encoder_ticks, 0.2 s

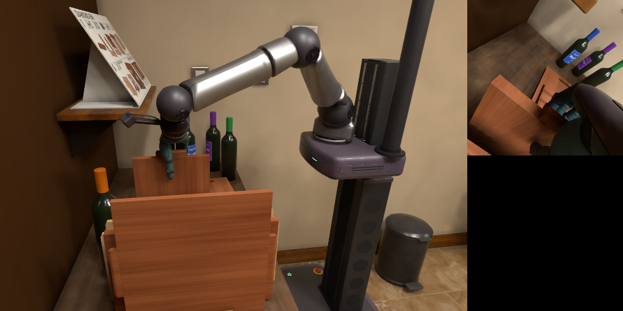R joints -39 55 -23 58 -16 83 113, 621 179 290, 0 0 -100, 8 -100 0, 31, tips 15 24 124, 21 70 126, 4 70 125, -12 71 122, -28 72 109. Torso joints 734. Base. Camera 584 945 631, -17 -92 -37, -99 17 2
1599,2671,1783,2703,1865,2992,3328,31,15,24,124,21,70,126,4,70,125,-12,71,122,-28,72,109,734,0,0,2048

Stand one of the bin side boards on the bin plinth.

1600,2683,1785,2707,1868,2981,3334,31,15,23,124,21,70,126,4,70,125,-12,70,122,-28,72,109,734,0,0,2048
